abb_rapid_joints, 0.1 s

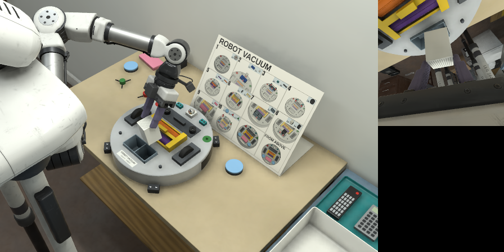R joints -62 112 87 122 44 98 -45, 526 -6 986, -52 3 -86, -22 -97 10, 47. Torso joints 605. Base. Camera -35 -748 1906, 49 50 -72, 71 -70 0
MoveAbsJ [-61.9,112.3,87.3,121.9,43.9,98.4,-44.5], vmax, fine, tool0;
g_MoveTo 46.7;
Set_torso [605.2];
Set_base [0.0,0.0,0.0];

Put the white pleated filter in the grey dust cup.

MoveAbsJ [-66.9,113.1,91.7,123.0,43.2,99.2,-48.7], vmax, fine, tool0;
g_MoveTo 35.5;
Set_base [-0.2,0.1,0.0];
